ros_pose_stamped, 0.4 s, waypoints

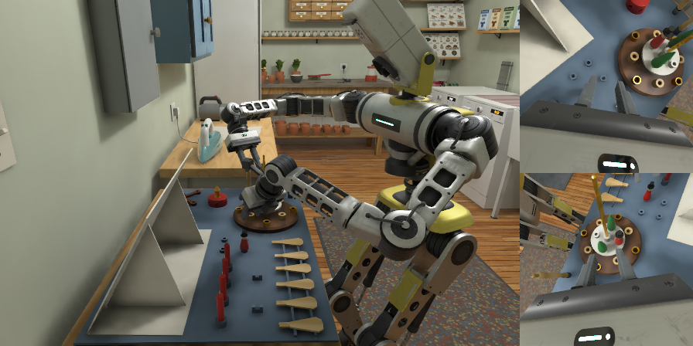R 408 -269 160, -14 65 -75, 98 22 0, 35. L 492 -41 111, 16 -59 -79, -96 -27 0, 34. Base. Camera 768 796 562, -32 -88 -35, -94 34 0
right_pose: {position: {x: 0.4083, y: -0.2686, z: 0.1604}, orientation: {x: -0.583, y: -0.730, z: -0.224, w: 0.278}}
right_gripper: {position: 0.0346}
left_pose: {position: {x: 0.4921, y: -0.0407, z: 0.1105}, orientation: {x: 0.753, y: -0.572, z: 0.257, w: 0.197}}
left_gripper: {position: 0.0344}
base: {forward: 0.0000, left: 0.0000, turn_left: 0.000}

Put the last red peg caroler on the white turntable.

right_pose: {position: {x: 0.4083, y: -0.2687, z: 0.1602}, orientation: {x: -0.583, y: -0.730, z: -0.223, w: 0.278}}
left_pose: {position: {x: 0.5174, y: -0.0189, z: 0.0880}, orientation: {x: 0.790, y: -0.499, z: 0.300, w: 0.190}}
